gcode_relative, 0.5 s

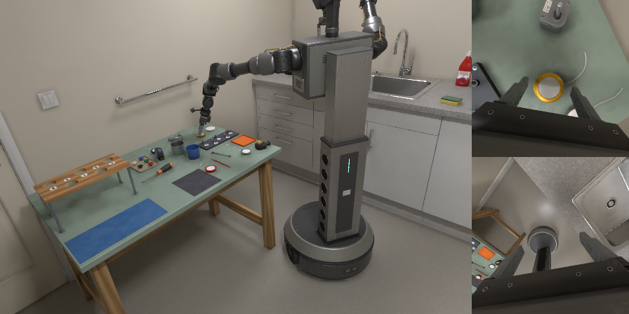R 563 -265 515, 0 0 -100, 0 -100 0, 110. L 530 663 41, 8 37 -93, 98 -21 0, 83. Base. Camera -1449 863 870, 86 -18 -47, -26 -96 -10

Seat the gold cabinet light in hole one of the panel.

T2 G91 G1 X0.4 Y-0.6 Z-14.6 A0.0 B0.0 C0.0 S75.1
